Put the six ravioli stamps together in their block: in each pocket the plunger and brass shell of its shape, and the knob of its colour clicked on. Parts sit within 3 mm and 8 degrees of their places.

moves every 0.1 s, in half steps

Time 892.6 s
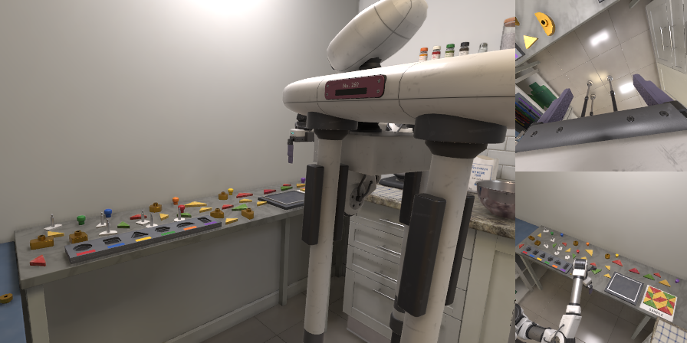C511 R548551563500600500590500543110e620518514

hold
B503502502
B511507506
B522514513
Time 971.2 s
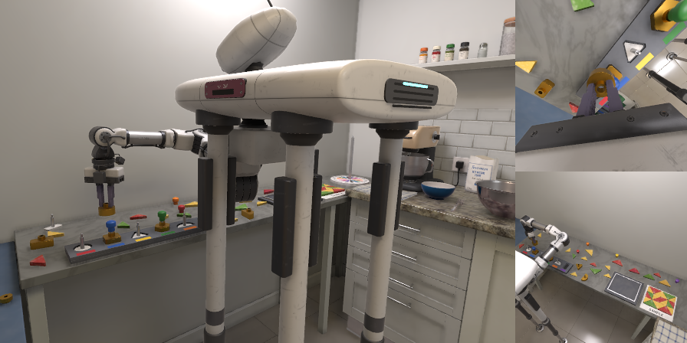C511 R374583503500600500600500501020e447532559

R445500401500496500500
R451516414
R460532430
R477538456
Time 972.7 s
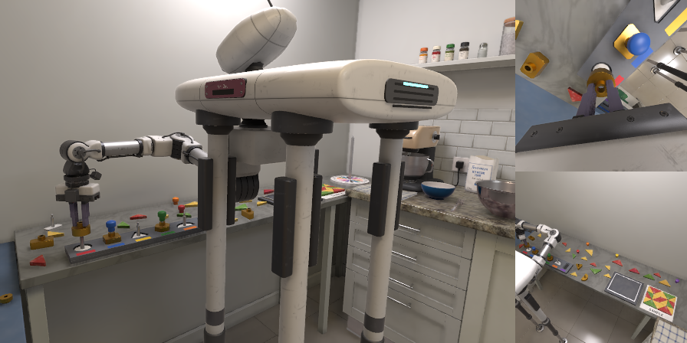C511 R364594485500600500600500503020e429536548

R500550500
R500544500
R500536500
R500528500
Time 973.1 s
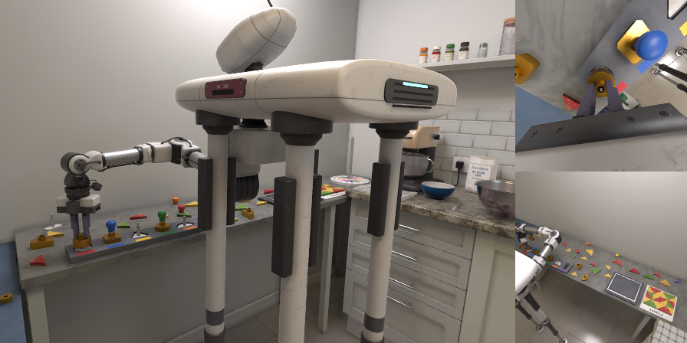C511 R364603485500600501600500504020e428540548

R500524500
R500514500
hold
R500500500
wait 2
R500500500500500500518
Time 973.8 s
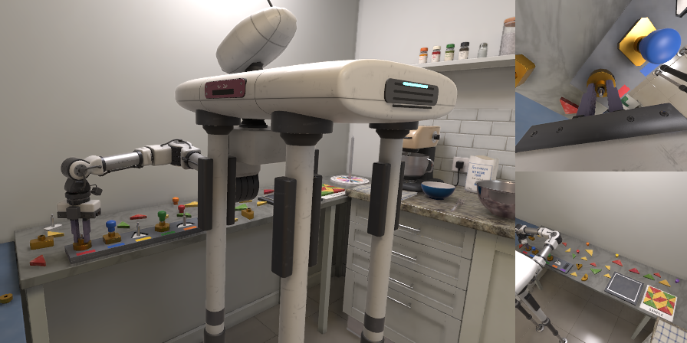C511 R364606485500600501600500504020e428542548

hold
hold
hold
hold
hold
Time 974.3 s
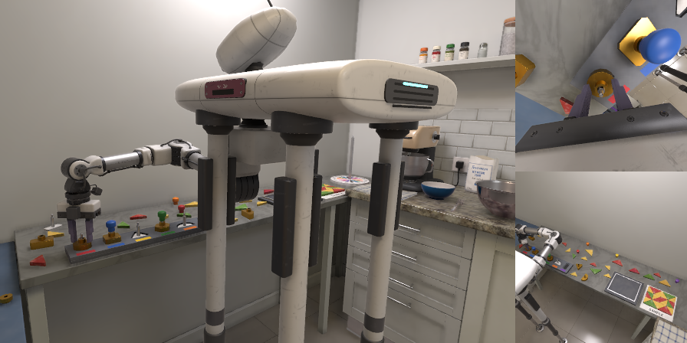C511 R364606485500600501600500504038e428542548

R500490500
R500472500
R497446503502496501500
R494426506504488501500
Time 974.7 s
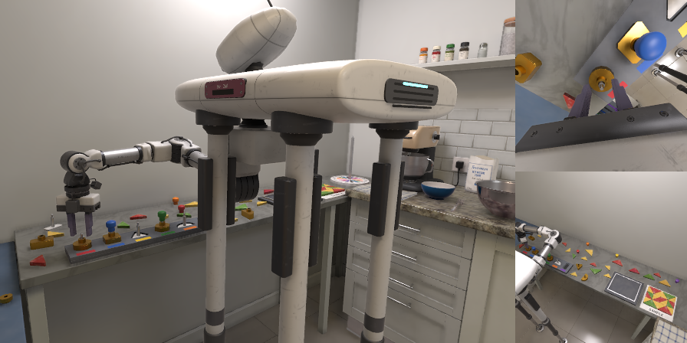C511 R363599485500600501600500506038e428539548

R478426520506478500490
R454444542508472501500
R433472560508470501500
R421494571508468503500
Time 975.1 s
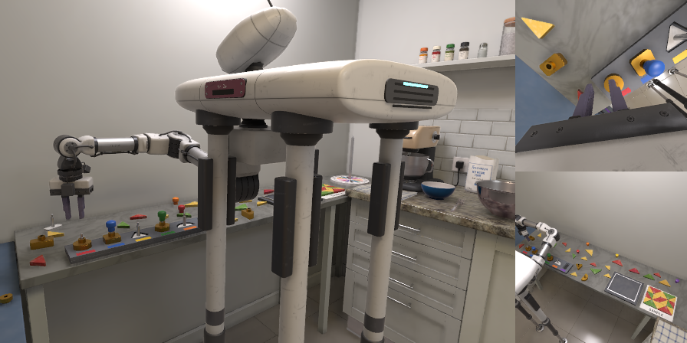C511 R354589494499600506597500524028e427534546

R418508574508468503500
R417512578509468503500
R418516576509468505500
R417516578509468505500
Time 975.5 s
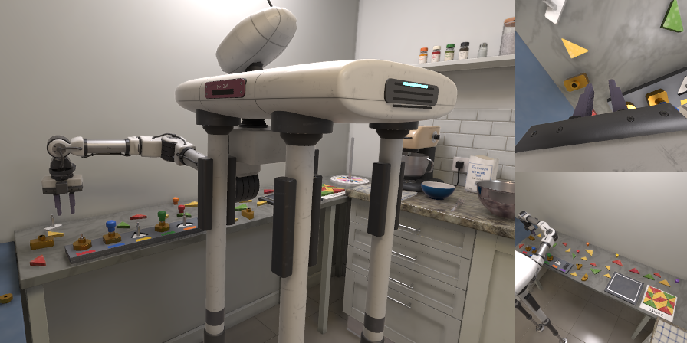C511 R337591509495599510589500545028e423537542

R415516577509468505500
R415516577508468507500
R416518575508468507500
R417518578508468507500
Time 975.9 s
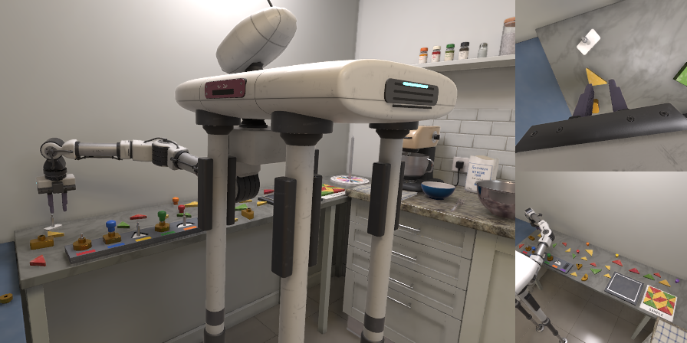C511 R321594525489598514577500564028e417541536

R421518573508468507500
R428518564508468509500
R443520550506470508500
R461518535506474508500
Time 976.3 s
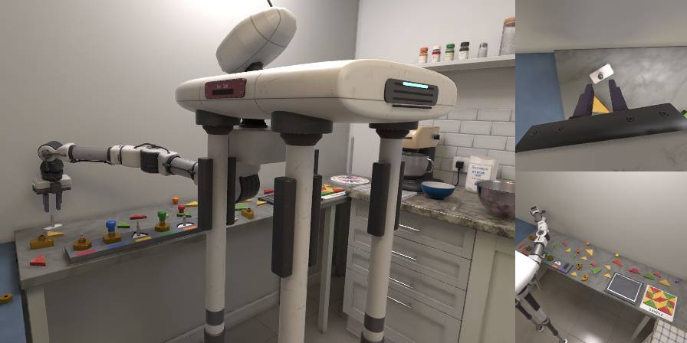C511 R308597537482597514562500579028e409545527

R477514520504482506500
hold
R496502501501498503500
hold
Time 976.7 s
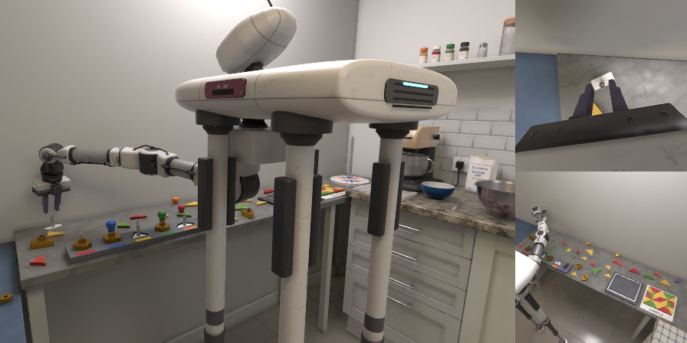C511 R306599538479597515557500582028e409547525

hold
hold
R500522500
R500544500
R500558500
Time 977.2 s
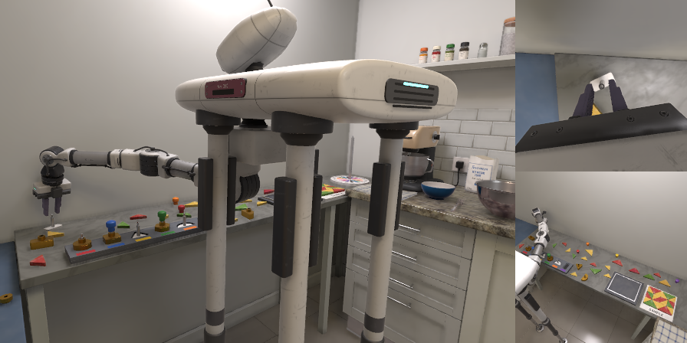C511 R306603538479597515557500582028e409549526

R500552500500500500472
R500534500
R500516500
R500504500
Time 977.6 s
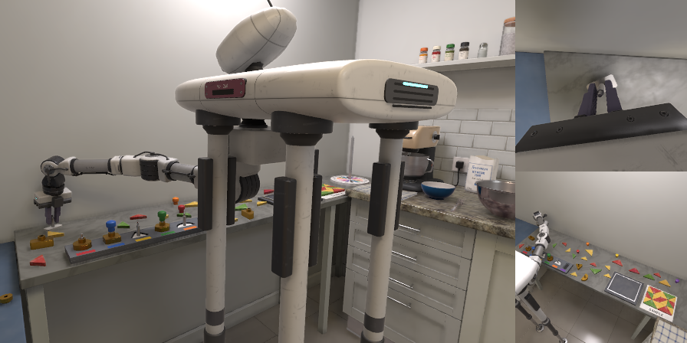C511 R306610538479597515557500582011e409552527

hold
hold
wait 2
R502484501
R506466500
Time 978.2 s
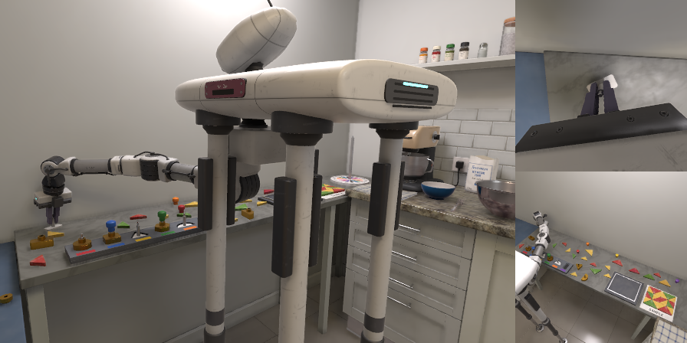C511 R306610538479597515557500582010e409552527

R524448504500510500500
R551446506500522500500
R577456511500534500500
R595472513498540499500
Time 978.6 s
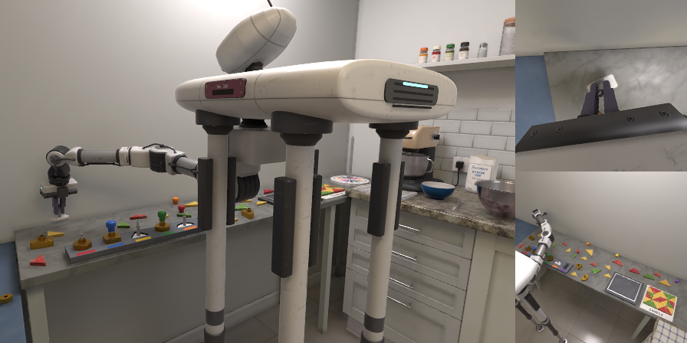C511 R315600539480596518567500574010e416545537

R606488512498542499500
R607496513499542497500
R610502512499542497500e573486560
R607502513499542497500
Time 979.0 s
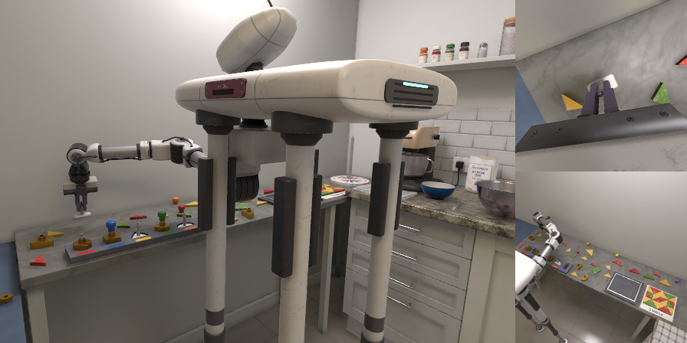C511 R336598542486596523585500552010e431540551

R607502513498542499500
R607502513498544499500
R610502512501544498500
R608502511501542498500
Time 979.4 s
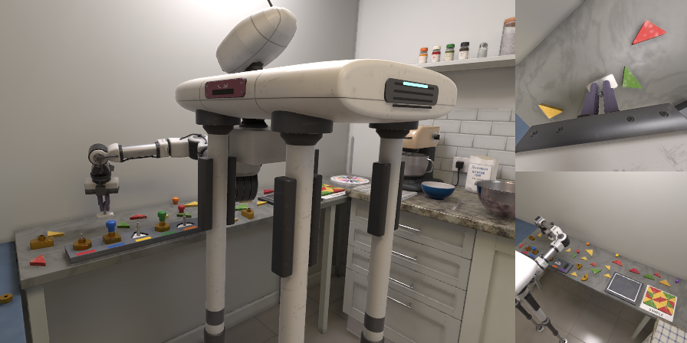C511 R357599544493596525597500525010e446537560

R607502513499542497500
R607502513498542499500
R607500513498544499500
R607500513500542500500
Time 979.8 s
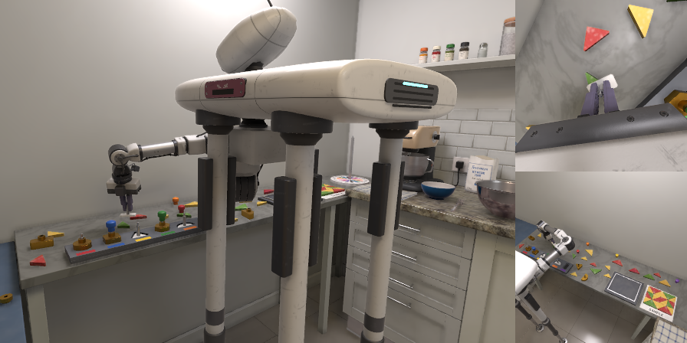C511 R379599547501597526600500496010e462534565

R607502513500542500500
R608502511499542497500
R606502510499544497500e585498512
R606500510499544497500e587496506
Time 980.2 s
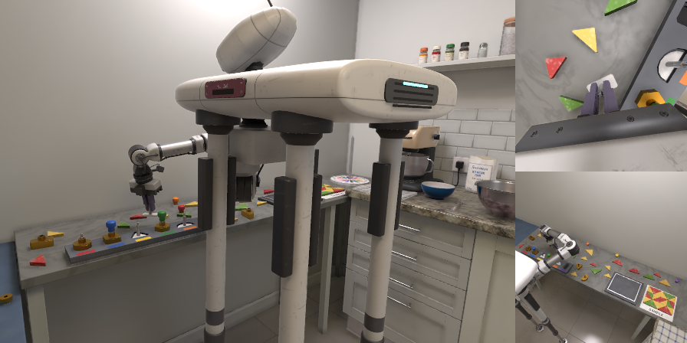C511 R400599549508597525595500468010e479532568

R606502512500542500500
R607502513500542500500
R607502513500542500500
R606500512499542497500
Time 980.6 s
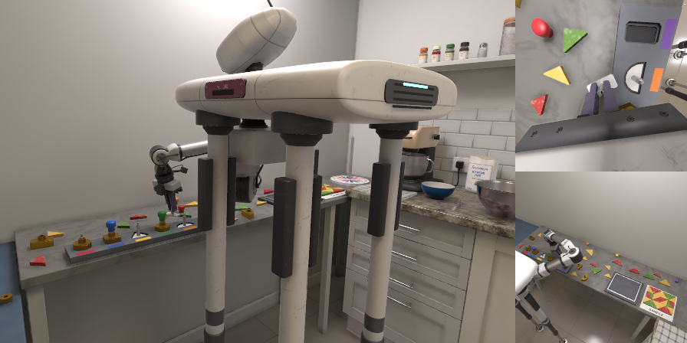C511 R422600551514597521581501442010e498530567

R606502510499542497500
R604504510500542500500
R594506508500542500500
R579508510500540500500
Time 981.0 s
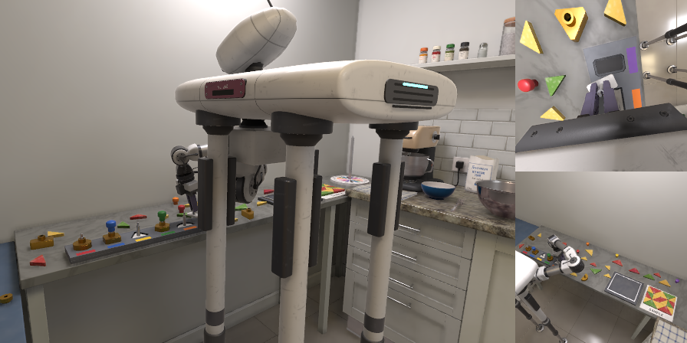C511 R440600553519597517564500423010e518529562

R555512506501536498500
R535512503501530498500
R515510501498518499500
R504506501
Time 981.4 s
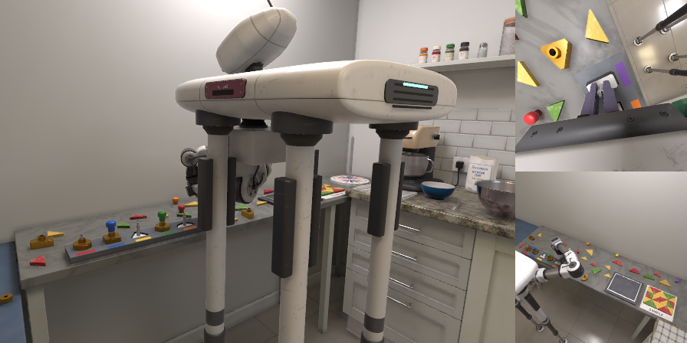C511 R451603554523597511543500410010e525529559

R500504500500500500500
hold
hold
hold
hold
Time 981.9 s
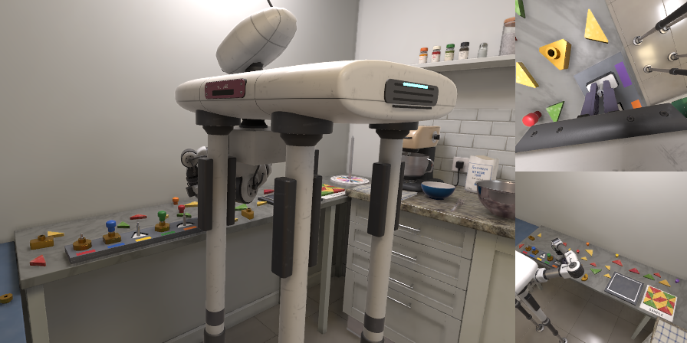C511 R451603554523597511543500410010e525529559

R498508499
R498518499
R500520500500502500500
R500516500
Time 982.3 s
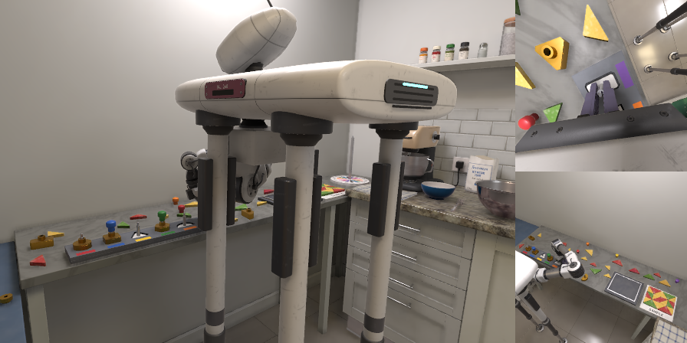C511 R451606554524597511542500409010e524531560

R500512500
R500510500
hold
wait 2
R500500500500500500518
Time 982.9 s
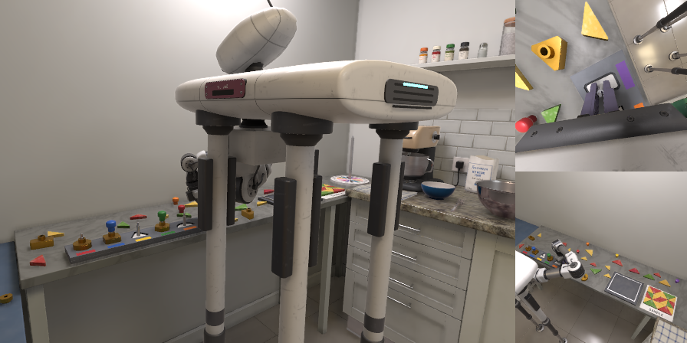C511 R451608554524597511542500409010e524532560

hold
hold
hold
hold
hold
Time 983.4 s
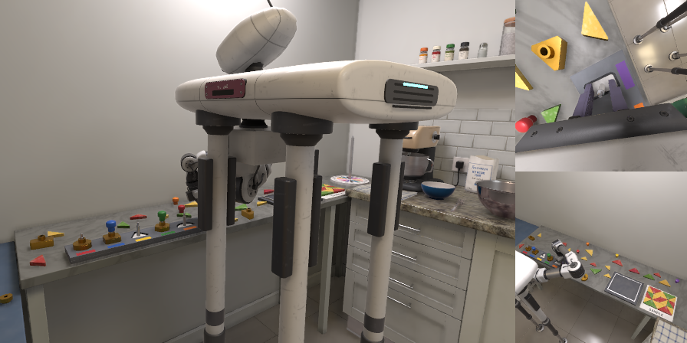C511 R451608554524597511542500409028e524532560

R500490500
R500472500
R503448503
R507426504499500504500
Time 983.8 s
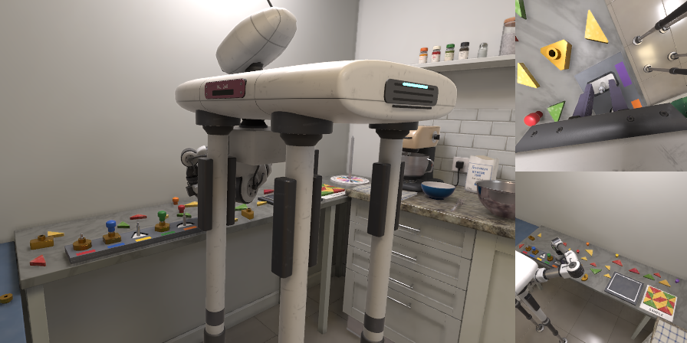C511 R451601554523597511542500409028e525529559

R521426513497500508509e551486468
R545446528494500511500
R568478544494500511500
R583504555494500513500
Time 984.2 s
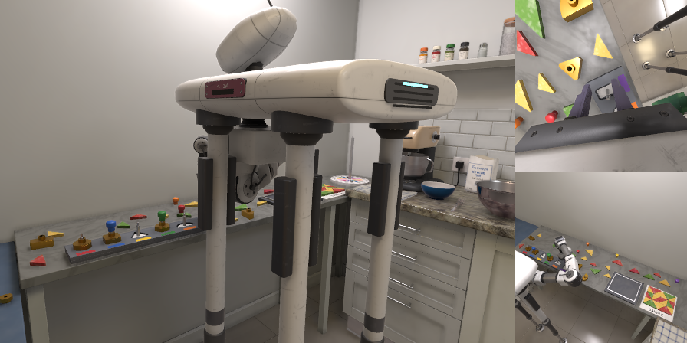C511 R458592559517598508542500409037e539529551

R588520559494500513500
R592528560494500513500
R590530560494500511500
R590532558496500511500
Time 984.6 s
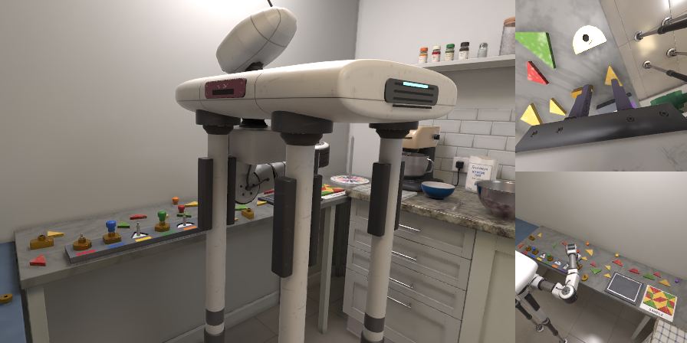C511 R479597572507600503543500409037e556539537

R585530554496500511500
R576530549497500509500
R559526539496500507500
R540524526
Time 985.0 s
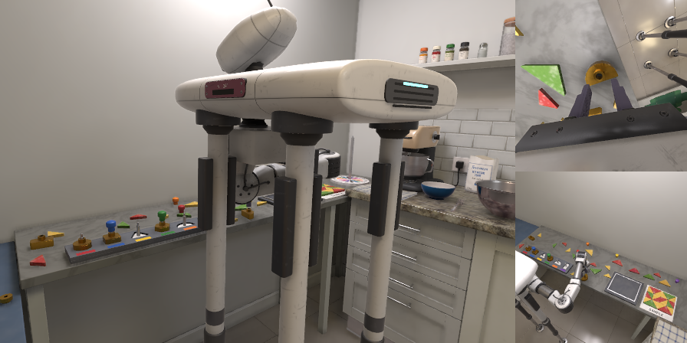C511 R493603581500600500543500409037e564547528

R521516513499500502500
hold
hold
hold
